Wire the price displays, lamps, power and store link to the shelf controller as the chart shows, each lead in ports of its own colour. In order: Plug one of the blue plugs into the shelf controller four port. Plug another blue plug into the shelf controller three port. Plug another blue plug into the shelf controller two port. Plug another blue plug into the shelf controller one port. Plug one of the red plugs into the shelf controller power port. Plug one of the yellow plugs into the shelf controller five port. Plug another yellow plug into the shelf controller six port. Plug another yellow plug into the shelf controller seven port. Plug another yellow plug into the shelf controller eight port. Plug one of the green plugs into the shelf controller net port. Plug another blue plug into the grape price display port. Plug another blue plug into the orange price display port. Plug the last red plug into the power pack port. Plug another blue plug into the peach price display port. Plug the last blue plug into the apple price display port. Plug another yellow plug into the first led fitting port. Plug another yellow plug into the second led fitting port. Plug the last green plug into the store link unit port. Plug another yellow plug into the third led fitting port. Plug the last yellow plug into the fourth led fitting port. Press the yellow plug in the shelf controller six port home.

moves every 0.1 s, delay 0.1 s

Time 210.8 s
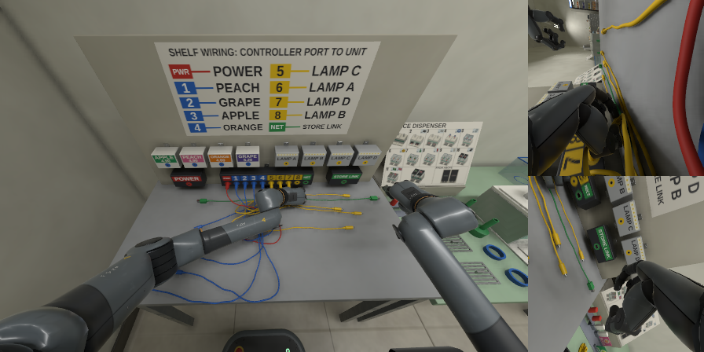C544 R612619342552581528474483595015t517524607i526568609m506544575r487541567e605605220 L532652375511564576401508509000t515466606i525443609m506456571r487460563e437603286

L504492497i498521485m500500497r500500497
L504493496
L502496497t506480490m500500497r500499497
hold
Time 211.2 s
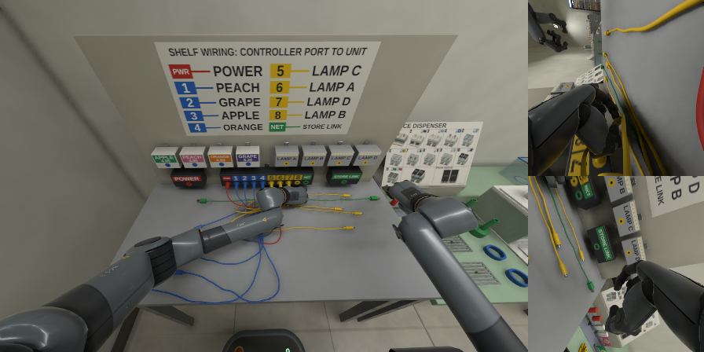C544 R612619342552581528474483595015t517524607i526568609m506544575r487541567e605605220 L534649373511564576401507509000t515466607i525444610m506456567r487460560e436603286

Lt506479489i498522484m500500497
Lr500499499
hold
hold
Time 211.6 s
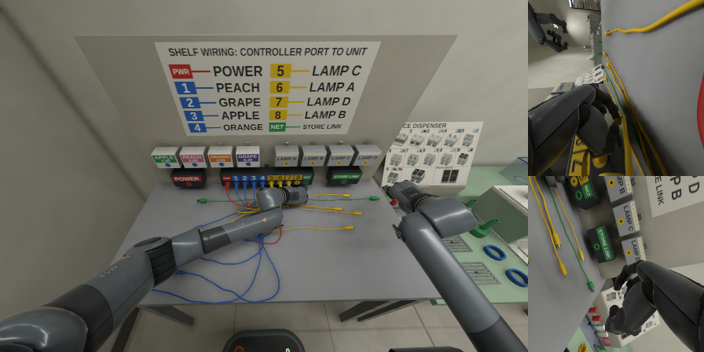C544 R612619342552581528474483595015t517524607i526568609m506544575r487541567e605605220 L534649373511564576401507509000t515466607i525444611m506456564r487458557e436603286

L502499499500498503500
L504497497501497506500
L506495494502494510500
L508493493502492514500
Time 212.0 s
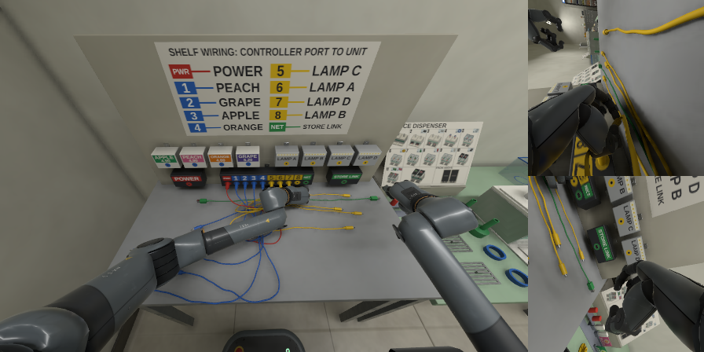C544 R612619342552581528474483595015t517524607i526568609m506544575r487541567e605605220 L534648373504564577400501505000t514466607i525444611m506456564r487458557e438604285

L509492493502491515500
L508492495502490516500
L505492498502491514500
L502493502502492513500
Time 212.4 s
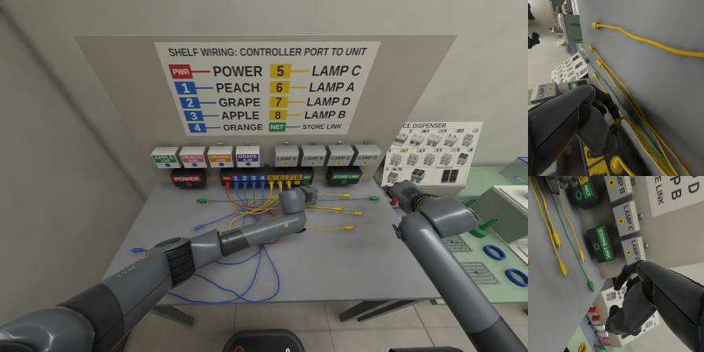C544 R612619342552581528474483595015t517524607i526568609m506544575r487541567e605605220 L537645370480560577403478492000t514466607i525444611m506456564r487458557e447604286

L499493507501493511500
L497492509501495509500
L497494508501496506500
L498497506500498503500
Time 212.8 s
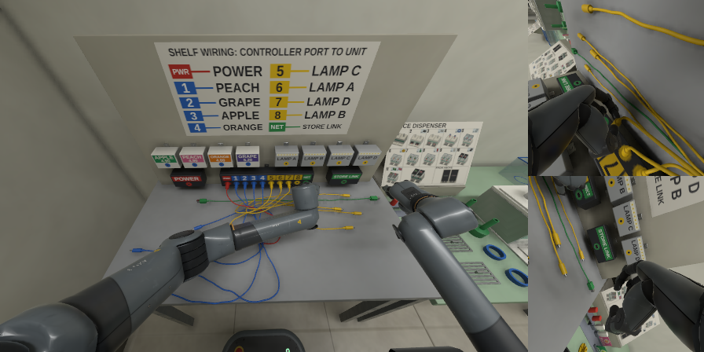C544 R612619342552581528474483595015t517524607i526568609m506544575r487541567e605605220 L536642373465555576408465483000t514465607i525444611m506456564r487458557e455600289

L498499503500499502500
hold
hold
hold
hold
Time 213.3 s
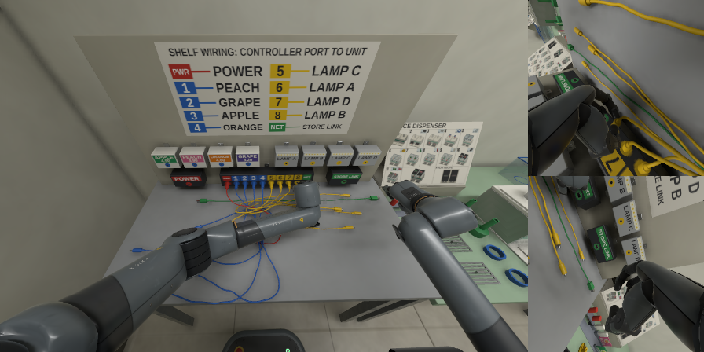C544 R612619342552581528474483595015t517524607i526568609m506544575r487541567e605605220 L535641374461554575410461481000t514465607i525444611m506456564r487458557e457599290

L499502503499495499500
L498503506498490499500e511492503
L499502506499493500500e508490506
L499500505e502492506
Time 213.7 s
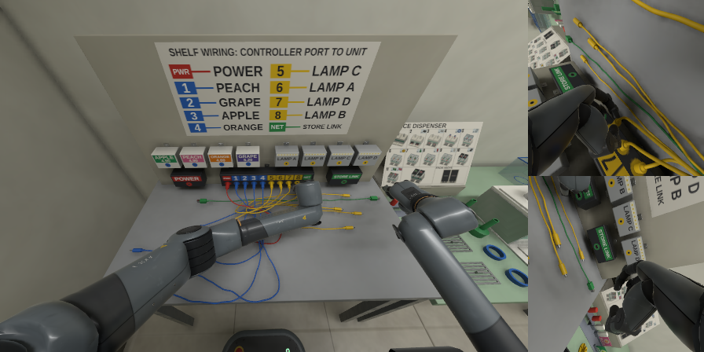C544 R612619342552581528474483595015t517524607i526568609m506544575r487541567e605605220 L534642376455555571411462474000t514465607i525444611m506456564r487458557e460597290

L499500505e500493506
L499499505e500493506
L500499504e500494505
L501498503e501494505
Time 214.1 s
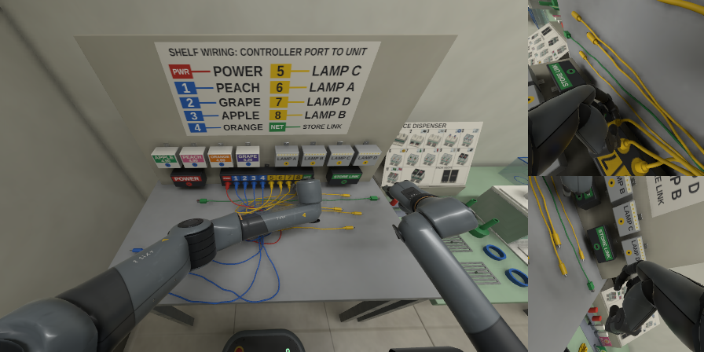C544 R612619342552581528474483595015t517524607i526568609m506544575r487541567e605605220 L534642378455555570412461473000t513464607i525445611m506456564r487458557e460594293

L502497503
L502496503
L501496503
L501498503
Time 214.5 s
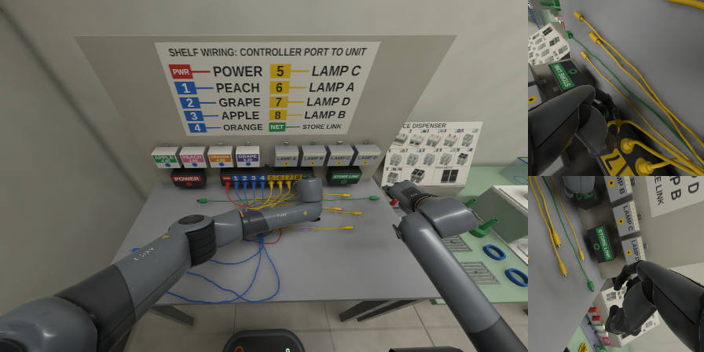C544 R612619342552581528474483595015t517524607i526568609m506544575r487541567e605605220 L535641378455555571412461474000t513464607i525446610m506456564r487458557e461592294

L501499503
hold
hold
hold
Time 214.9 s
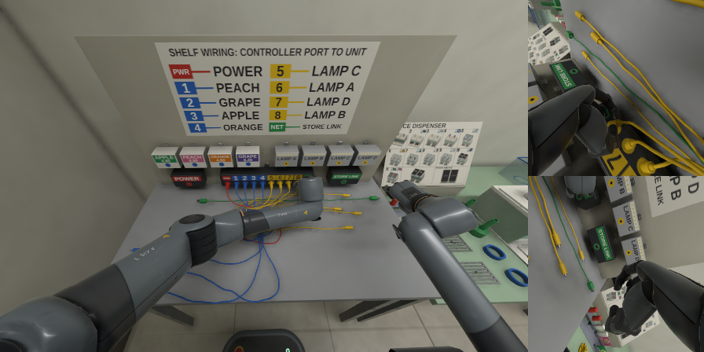C544 R612619342552581528474483595015t517524607i526568609m506544575r487541567e605605221 L535641379455555571412461474000t512464607i525446610m506456564r487458557e461592294

hold
hold
L499499503
L499499504
L498499506
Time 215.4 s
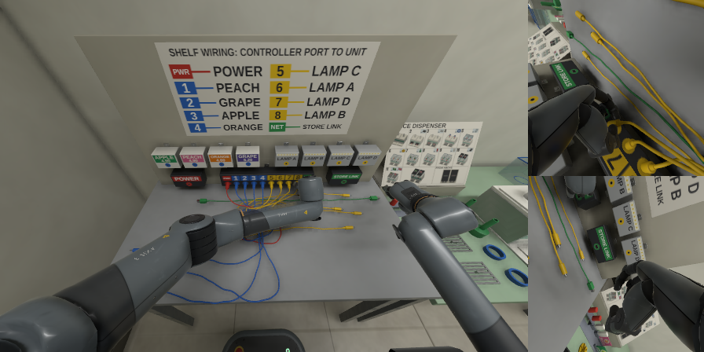C544 R612619342552581528474483595015t517524607i526568609m506544575r487541567e605605221 L535641379455555571412461474000t512464607i525446610m506456564r487458557e461592294

L497500508
L497500510
L498500510t510480489m500499499r500499499e502493504
Le502493505
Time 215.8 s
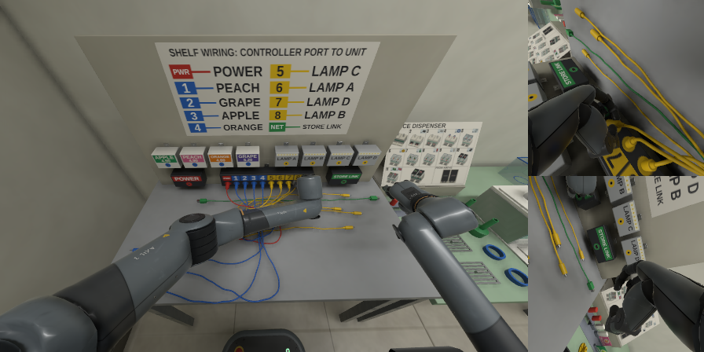C544 R612619342552581528474483595015t517524607i526568609m506544575r487541567e605605221 L535640380455555571411461474000t512464606i524447610m506456564r487458557e461591295

L499500506
L499500506499499500500
hold
hold
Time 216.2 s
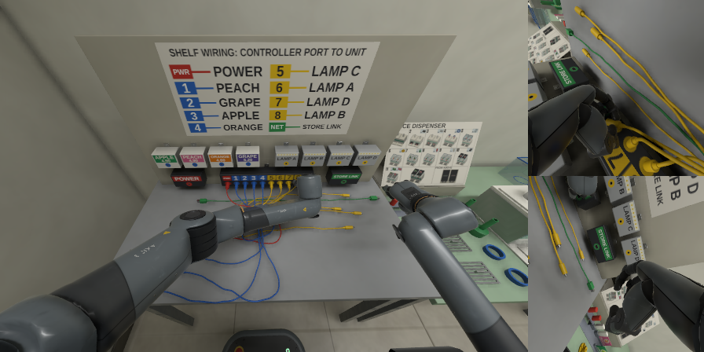C544 R612619342552581528474483595015t517524607i526568609m506544575r487541567e605605221 L535640381456555571411462474000t511464606i524447609m506455563r486457556e462589296

hold
hold
hold
hold
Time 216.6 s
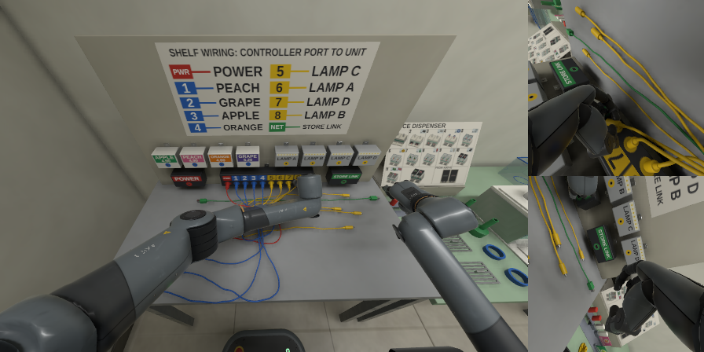C544 R612619342552581528474483595015t517524607i526568609m506544575r487541567e605605221 L535640381456555571411462474000t511464606i524447609m506455563r486457555e462589296

hold
hold
Lt512479489i499519486
hold
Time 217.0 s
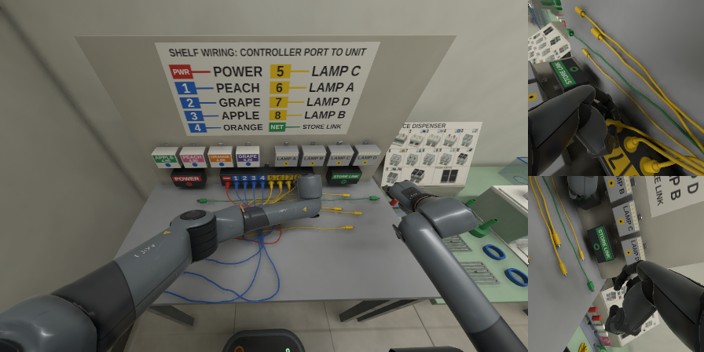C544 R612619342552581528474483595015t517524607i526568609m506544575r487541567e605605221 L535640381456555571411462474000t511464606i524447609m506455563r486457555e462589296

hold
L500499503
L502499501e502495503
L502499499e500494504
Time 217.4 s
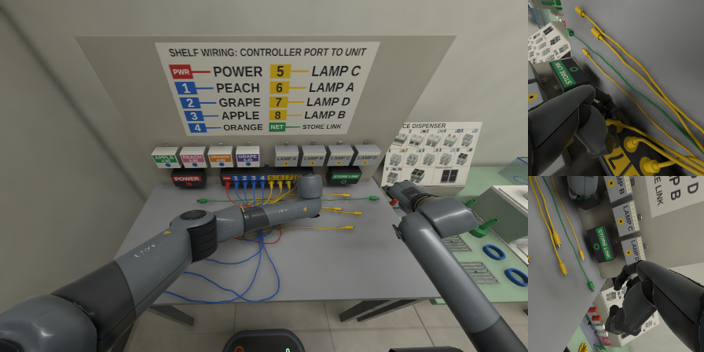C544 R612619342552581528474483595015t517524607i526568609m506544575r487541567e605605221 L535640381456555571411462474000t511464606i524447610m506455563r486457555e462589296

L500500499e499495503
Le499497502
L499500500
hold
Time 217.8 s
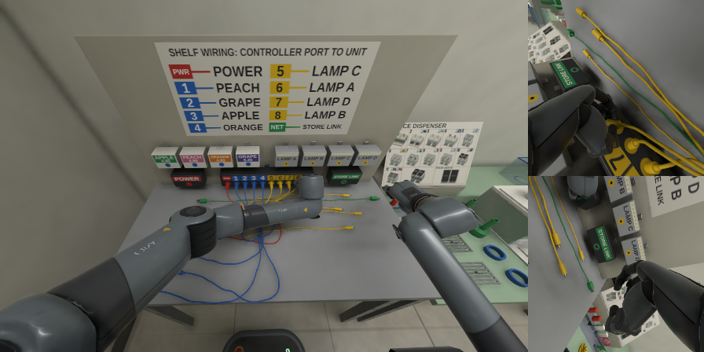C544 R612619342552581528474483595015t517524607i526568609m506544575r487541567e605605220 L536640380455555570412461474000t511464607i524447610m506455563r486457556e461587297

Lt512479487i499519485
hold
hold
hold
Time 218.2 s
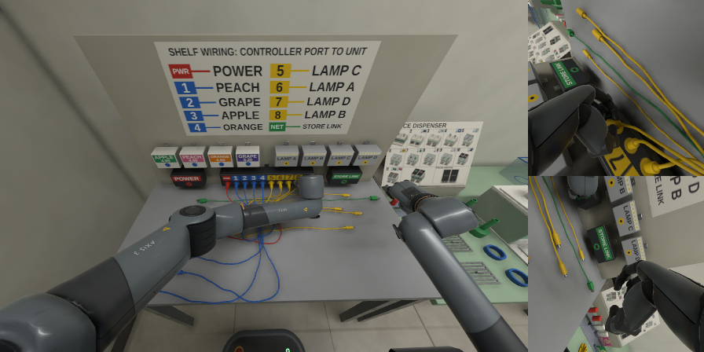C544 R612619342552581528474483595015t517524607i526568609m506544575r487541567e605605220 L536640380455555570412461474000t512464607i524447610m506455563r486457556e461587297

hold
L500500500
L500500498
hold
hold
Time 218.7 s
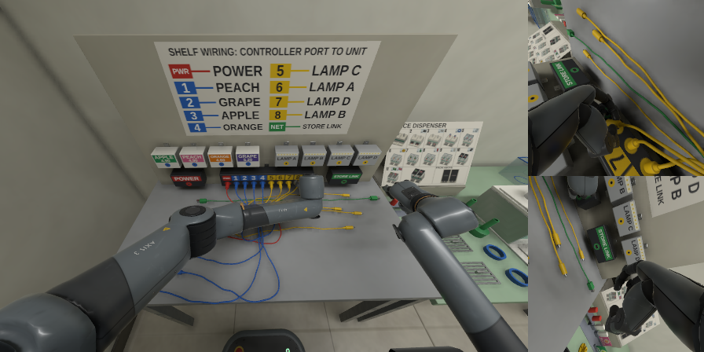C544 R612619342552581528474483595015t517524607i526568609m506544575r487541567e605605220 L536640379455555570412461474000t512464607i524447610m506455563r486457556e461587297

hold
hold
hold
L500500496
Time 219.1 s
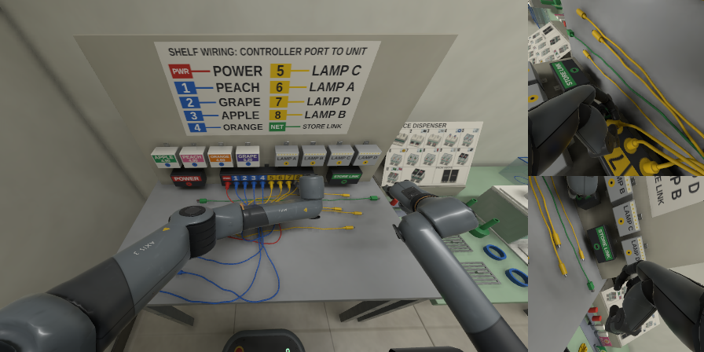C544 R612619342552581528474483595015t517524607i526568609m506544575r487541567e605605220 L536640379455555570412461474000t512464607i524447610m506455563r486457556e461587297

L500500492
L500500487
L500500482500500499500
L500501479502502497500
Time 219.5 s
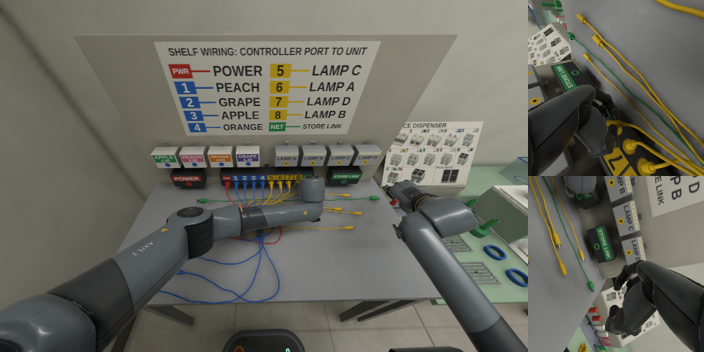C544 R612619342552581528474483595015t517524607i526568609m506544575r487541567e605605220 L536640376455555570412461474000t512464607i524447610m506455563r486457556e459589296

L500502478503504494500
L499503477505507489500
L498505476507510484500t513479486i499520485
L498506474508512481500
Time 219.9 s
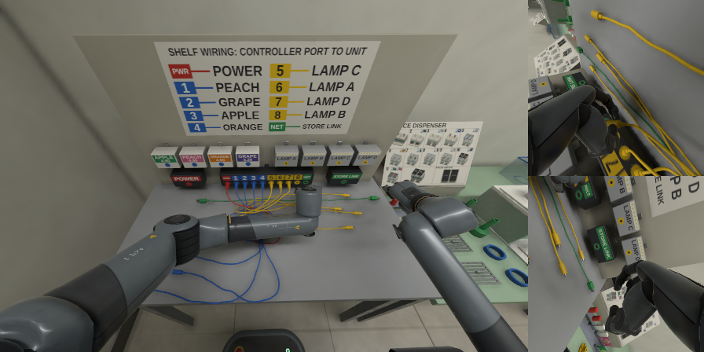C544 R612619342552581528474483595015t517524607i526568609m506544575r487541567e605605220 L537640368462556574408469476000t512464607i524446610m506455563r486457556e449594294

L498506474509513479500
L499506474510514478500
L500506475510514479500
L500506481508511484500
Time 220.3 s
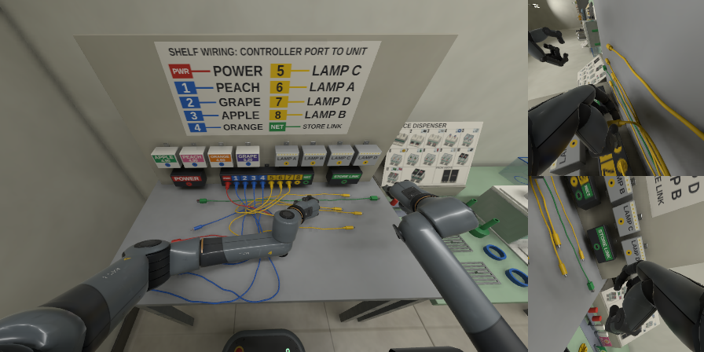C544 R612619342552581528474483595015t517524607i526568609m506544575r487541567e605605220 L538642356497550587400505494000t514464607i525446611m506455563r486457556e433606282

L504502486506508488500
L506499490505507490500e530535433
L499511493503505495500e553534415
L493521495501502498500
